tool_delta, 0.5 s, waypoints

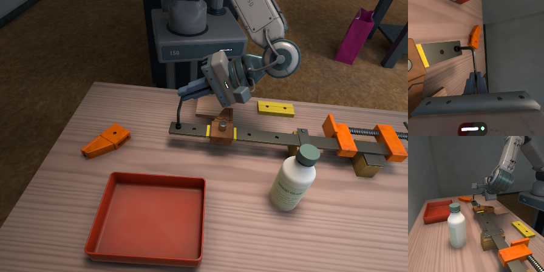R -25 370 463, -86 50 8, -49 -87 7, 5. Camera 475, 4 74 67, 100 -5 0

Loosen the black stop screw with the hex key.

R499496504500501498495
